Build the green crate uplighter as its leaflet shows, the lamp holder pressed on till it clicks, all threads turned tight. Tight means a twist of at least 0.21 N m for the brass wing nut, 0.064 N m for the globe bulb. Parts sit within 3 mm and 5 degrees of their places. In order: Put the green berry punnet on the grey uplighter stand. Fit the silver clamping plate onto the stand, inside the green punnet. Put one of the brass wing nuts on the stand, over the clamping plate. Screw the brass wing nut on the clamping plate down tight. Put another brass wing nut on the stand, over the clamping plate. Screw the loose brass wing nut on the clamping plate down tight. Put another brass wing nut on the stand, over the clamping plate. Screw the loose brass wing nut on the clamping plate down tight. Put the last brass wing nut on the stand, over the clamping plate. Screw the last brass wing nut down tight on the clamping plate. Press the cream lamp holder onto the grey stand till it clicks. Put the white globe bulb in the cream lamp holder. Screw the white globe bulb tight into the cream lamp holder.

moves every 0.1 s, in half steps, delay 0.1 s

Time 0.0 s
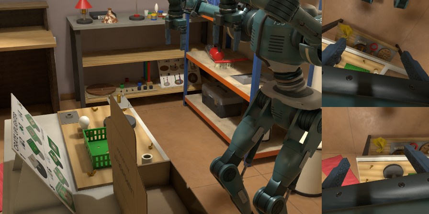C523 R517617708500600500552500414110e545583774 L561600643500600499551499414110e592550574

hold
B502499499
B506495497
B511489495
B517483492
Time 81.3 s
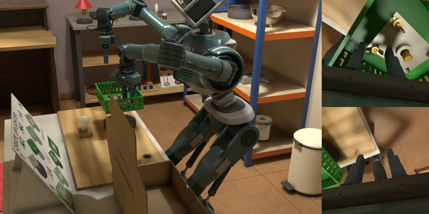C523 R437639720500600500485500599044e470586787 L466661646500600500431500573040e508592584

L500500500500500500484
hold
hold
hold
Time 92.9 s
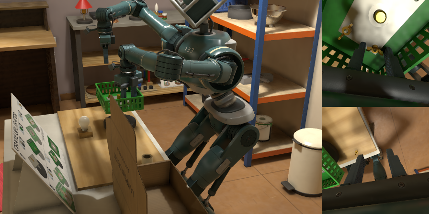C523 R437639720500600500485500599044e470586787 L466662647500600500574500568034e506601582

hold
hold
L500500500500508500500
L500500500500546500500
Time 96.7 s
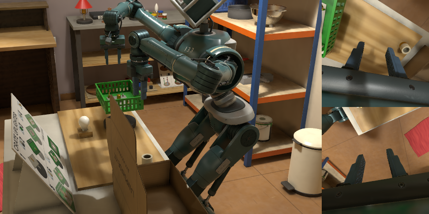C523 R446638713496599514403500476044e463586779 L480639607500600500555500417044e538604561

R514500485507406503500e496504498 L514500454
R513500483506406506500e498506501 L507500477
R514504480504406507500e499508505
R514512480504408507500e497514511 L502500499500498500500
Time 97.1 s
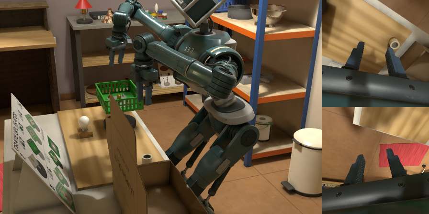C523 R449638710483598512442500419044e463586778 L484639596500600500557500418044e546607558

R515532479502408508500e495526515
R515552479502406508500e495536519
R515570479500408507500e496546524
R517584478500408507500e494552525
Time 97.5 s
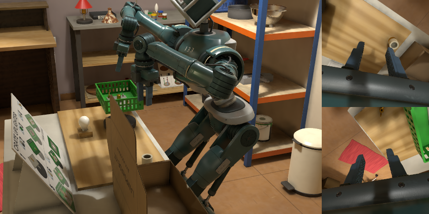C523 R453647705473596496516500401044e461594782 L484639596500600500557500418044e546607558

R519592477497408507500e497558525
R520594479496410505500e499560526
R518590483496422505500
R515584486496436505500
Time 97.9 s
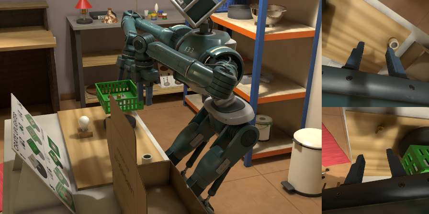C523 R456664700477595479568500427044e461603786 L484639596500600500557500418044e546607558

R511568491497458502500
R507548496498478501500
R502528499
R500512500
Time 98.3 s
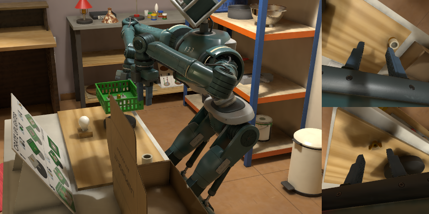C523 R459679698484594469589500455044e460613788 L484639596500600500557500418044e546607558

hold
hold
R499508498
R497518495
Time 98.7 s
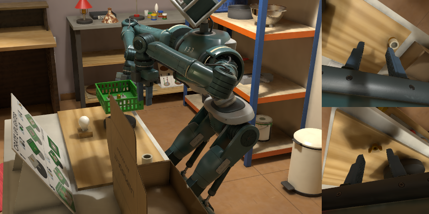C523 R459680698484594469589500454044e460613788 L484639596500600500557500418044e546607558

R495530491
R494536490
R495530491
R497518495
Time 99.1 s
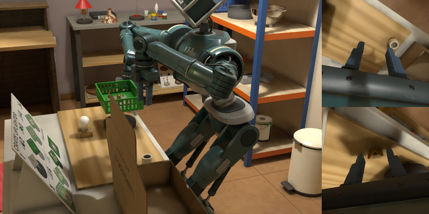C523 R458687696484594469589500454044e458615785 L484639596500600500557500418044e546607558

hold
hold
R500500500
R500500500500500500478
hold
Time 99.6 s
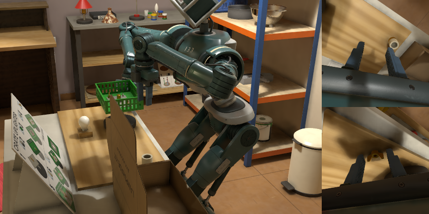C523 R458688696484594469589500454039e457616784 L484639596500600500557500418044e546607558

hold
hold
hold
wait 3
R499490498e500490496
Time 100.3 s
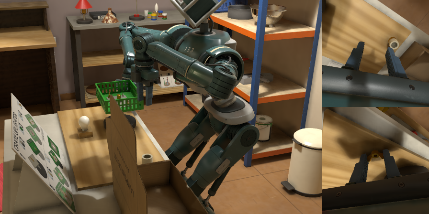C523 R458688696484594469589500454031e457616784 L484639596500600500557500418044e546607558

R499478498e502484499
R500456500e507476503
R500436500e511468510
R500420500
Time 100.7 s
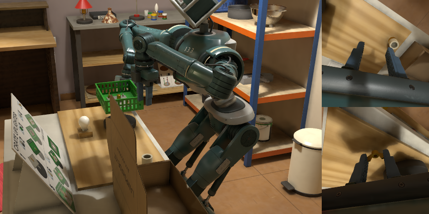C523 R458681696484594469589500454031e458613785 L484639596500600500557500418044e546607558

R499412498500502500500
R502406499
R501406497
R499406487500504500500e506454490
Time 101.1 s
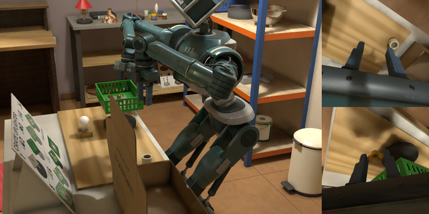C523 R458660696484594470589500453031e461604787 L484639596500600500557500418044e546607558

R500408472499510498500e498444469
R502416445500522500500
R502432422500532500500
R500466411500536500500
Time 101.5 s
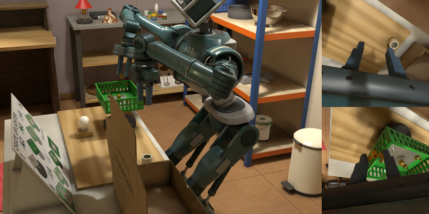C523 R458644688480594472583500444031e460594780 L484639596500600500557500418044e546607558

R500498414498536501500
R500534434498528501500e484480414
R499556456497518499500e486498441
R499556479497508499500
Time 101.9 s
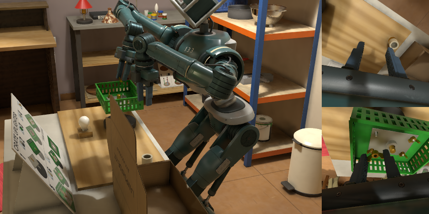C523 R458646671475594478567501426031e455585758 L484639596500600500557500418044e546607558

R500542496
R501522502
R500508500
hold
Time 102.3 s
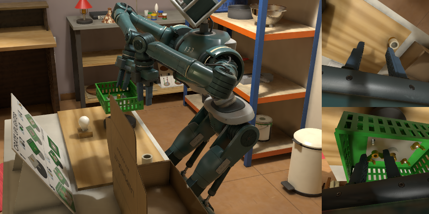C523 R458653670474594477566499425031e453587754 L484639596500600500557500418044e546607558

R500500500
hold
R502502503
R505506504
R506508506
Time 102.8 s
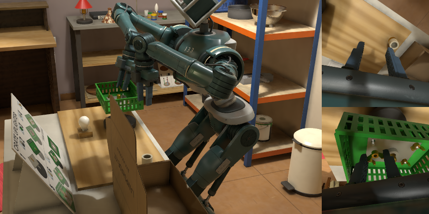C523 R459653670474594477566499425031e453587754 L484639596500600500557500418044e546607558

R506508506
R506508506
R505510504
R504510502
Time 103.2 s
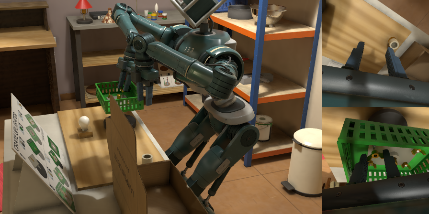C523 R460655671474594477566499425031e452588754 L484639596500600500557500418044e546607558

R501512502501502502500
R500512500
R500512500
R500512500
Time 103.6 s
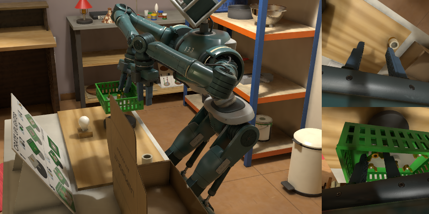C523 R460657671473594477565500424031e452589753 L484639596500600500557500418044e546607558

R501514502
R501512502
R503512501
R501518502
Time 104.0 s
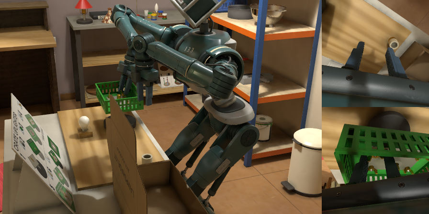C523 R460659672473594477565500424031e452590753 L484639596500600500557500418044e546607558

R501522502
R499500498500500500500
R500500500502500496500
hold
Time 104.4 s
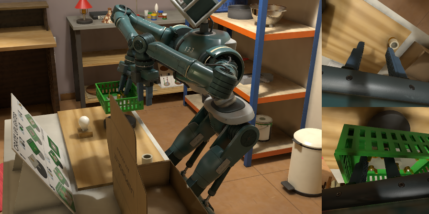C523 R460659671473594477565500424031e451590753 L484640596500600500557500418044e546607558

hold
hold
hold
R500500500500500500510
R503500501502498499509
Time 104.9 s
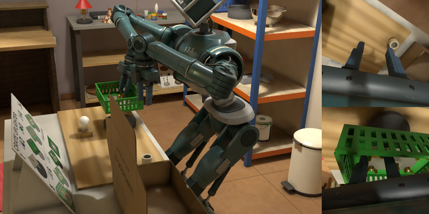C523 R460659671473594477565500424031e451590753 L484639596500600500557500418044e546607558

hold
R500500500
hold
R500502500502500496500
R500502500505500492500
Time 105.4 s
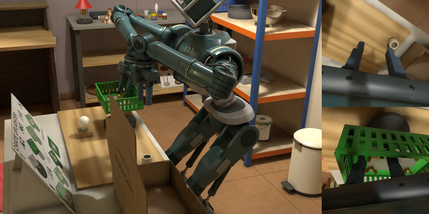C523 R460659672474594478566500425040e451590753 L484639596500600500557500418044e546607558

R500502500511500487500
R500504500516500481500
R500504500521500476500
R500504500522500475500
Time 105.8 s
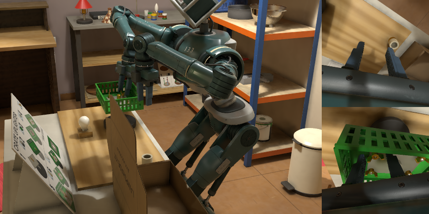C523 R460660672483597485566500425040e451591751 L484639596500600500557500418044e546607558

R500502500520500479500
R500502500514500485500
R500500500508500490500
hold
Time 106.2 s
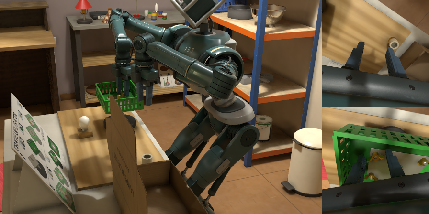C523 R460660672499600499566500425040e449593745 L484639596500600500557500418044e546607558

hold
R501500502500500500484
hold
R500500500
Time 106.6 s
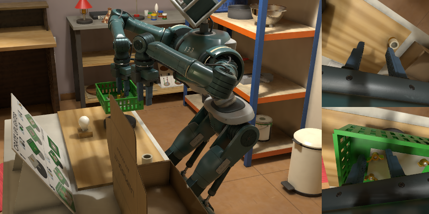C523 R460660672500600501566500425036e449593745 L484639596500600500557500418044e546607558

hold
hold
hold
R499500498500546500500e504486500
R499500498498592501500
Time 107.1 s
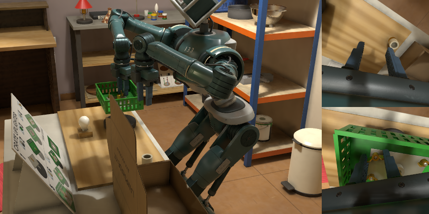C523 R460660672501600501563500422031e449593745 L484639596500600500557500418044e546607558

R499500498498610501500e511474498
R499500498498612501500
R499500498498612501500
R497500499498614501500e512474497
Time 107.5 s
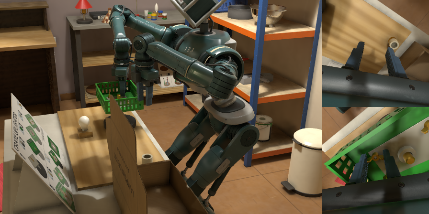C523 R460660672501600501488501401031e451588744 L484639596500600500557500418044e546607558

R497500499498612501500
R497500499498608501500e516470495
R497500499498594501500
R497500499498576501510
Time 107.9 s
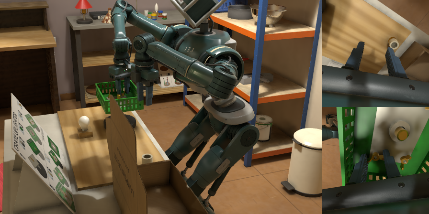C523 R460660671501600500420501440031e454583743 L484639596500600500557500418044e546607558

R497500499498544501508
hold
hold
R500498500
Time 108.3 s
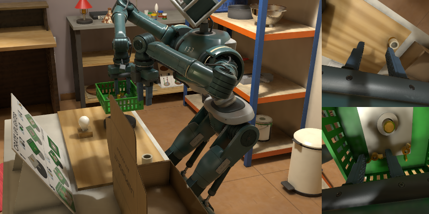C523 R460660671501600500407501464039e455581742 L484639596500600500557500418044e546607558

R501482502
R503468501
R500474500
hold
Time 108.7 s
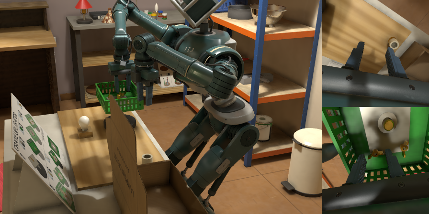C523 R460656671501600500407500463039e456579743 L484639596500600500557500418044e546607558

hold
hold
R495500519500500500461
R489502537
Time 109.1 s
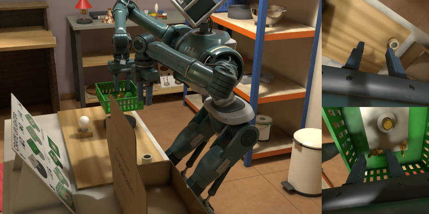C523 R459656673501600500407501463036e456579745 L484639596500600500557500418044e546607558

R491510528
R496520509e499502503
R500522500
R503516501
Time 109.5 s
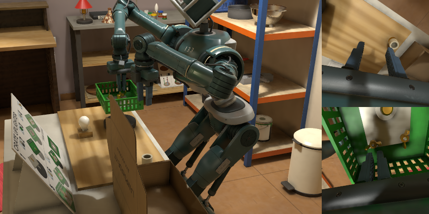C523 R458659676501600499407501463000e456580748 L484639596500600500557500418044e546607558

R517510506
R534504506
R535500488
R524500470
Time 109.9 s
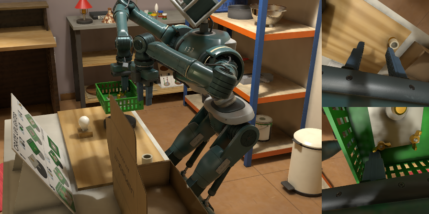C523 R463660677501600499407500463000e456580748 L484639596500600500557500418044e546607558

R518500459
R512500458
R491500466
R468500475
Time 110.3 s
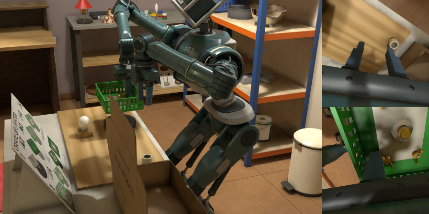C523 R466660669501600500407501464000e456579740 L484639596500600500557500418044e546607558

R456500482
R456500489
R465500512e499500514
R475500532
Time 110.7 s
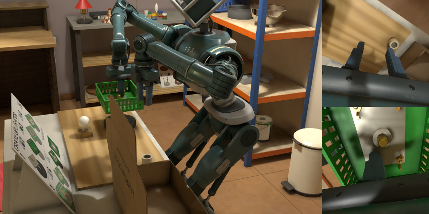C523 R458660666501600500407501464000e455582737 L484639596500600500557500418044e546607558

R482500541
R489500544
R508500537
R530500526
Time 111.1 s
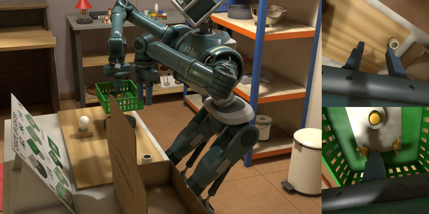C523 R455660674501600499407500464000e455582745 L484639596500600500557500418044e546607558

R543500517
R544500511
R536500490
R526500470
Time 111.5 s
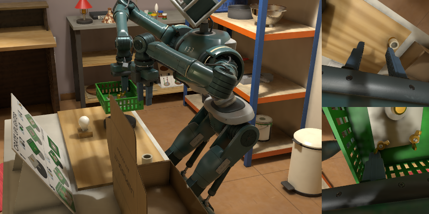C523 R463660677500600499407500464000e456580748 L484639596500600500557500418044e546607558

R519500458500500500500
R511500456
R490500464
R470500476e498504480
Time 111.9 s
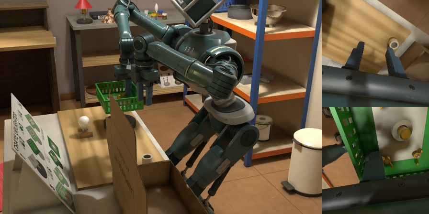C523 R465660668500600500407500464000e456580738 L484639596500600500557500418044e546607558

R457500483
R456500489
R464502510
R474502530
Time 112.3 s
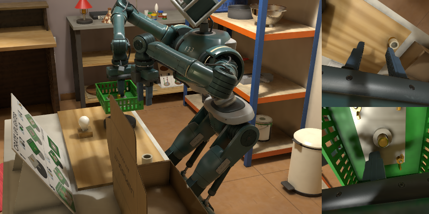C523 R458660666501600499407500464000e455581737 L484639596500600500557500418044e546607558

R483500543
R489500544
R510500536
R529500525
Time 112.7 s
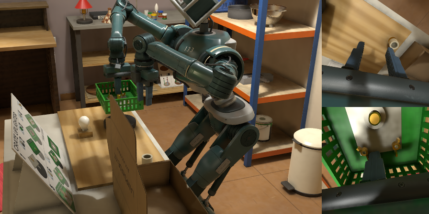C523 R455660674500600499407500464000e454582745 L484639596500600500557500418044e546607558

R541500518
R544500511
R536500490e508486481
R526500470
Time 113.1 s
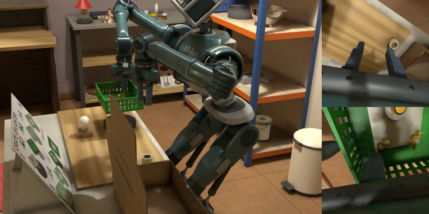C523 R463660677500600499407500464000e456580748 L484639596500600500557500418044e546607558

R519500458
R513500455
R490500464
R468502475
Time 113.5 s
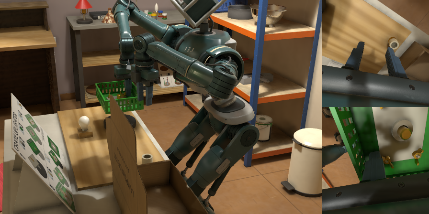C523 R466660669500600500407500464000e456579740 L484639596500600500557500418044e546607558

R456500484
R454500490
R464500510
R476502530
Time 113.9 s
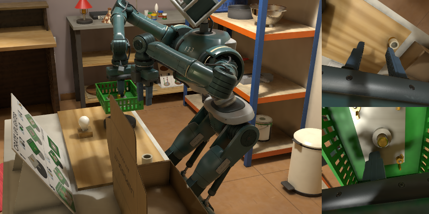C523 R458660666501600499407500464000e455582737 L484639596500600500557500418044e546607558

R483502543e502496538
R489500544
R510500536
R530500526
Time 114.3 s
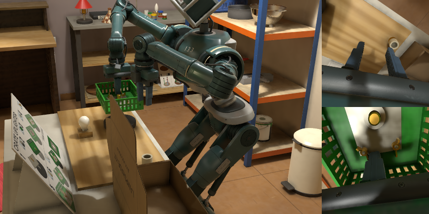C523 R454660674500600499407500464000e455582745 L484639596500600500557500418044e546607558

R542500519
R544500511
R535500488
R526500470
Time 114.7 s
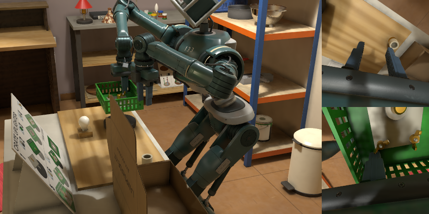C523 R463661677500600499407500464000e456580748 L484639596500600500557500418044e546607558

R519500458
R513500455
R490500464
R470502476e499506482
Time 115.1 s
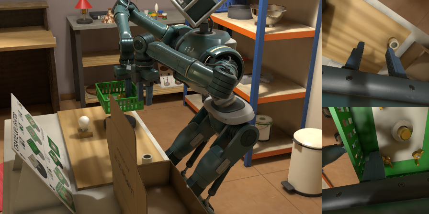C523 R465661668500600500407500464000e456580738 L484639596500600500557500418044e546607558

R457502483
R456500489
R468500501
R482498509
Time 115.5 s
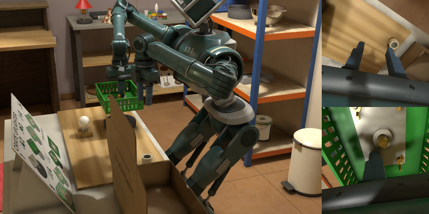C523 R458661666501600500407500464000e455581737 L484639596500600500557500418044e546607558

R495484508
R504470507
R517474518
R526490531500500500540
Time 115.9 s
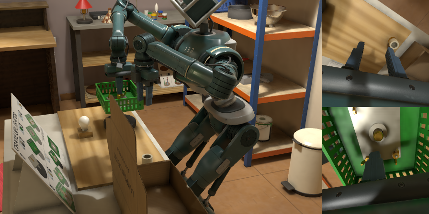C523 R458656668500600499407500464000e456580740 L484639596500600500557500418044e546607558

R517498525500500500540
R506500510500500500540
R500500500500500500536
hold
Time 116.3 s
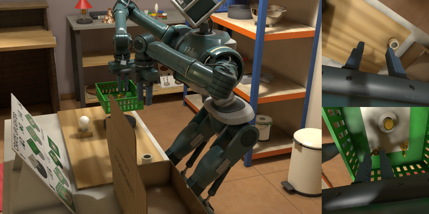C523 R460656672500600499407500464022e456579744 L484639596500600500557500418044e546607558

hold
hold
hold
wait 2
R500514500502488499500
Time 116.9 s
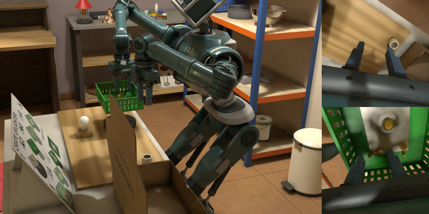C523 R460656671500600499407500464044e456579744 L484639596500600500557500418044e546607558

R501526502502474499500
R498526501500470500500
R498516501500472500500
R500506500500482500500
